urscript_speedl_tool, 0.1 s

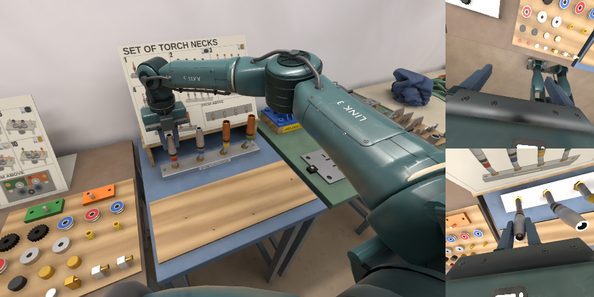R -155 374 453, 0 100 0, 92 0 38, 24. L -448 249 28, 0 100 0, 91 0 41, 110. Base. Head -24 41. Camera 1316, 0 65 76, 100 0 0

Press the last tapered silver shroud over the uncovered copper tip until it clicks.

speedl(in_tool([0.000, 0.000, 0.000, 0.00, 0.00, 0.00]), a=5) # right
rq_move(166) # right
speedl(in_tool([0.000, 0.000, 0.000, 0.00, 0.00, 0.00]), a=5) # left
rq_move(0) # left
set_base([0.000, 0.000, 0.00])
set_head([0.00, 0.00])
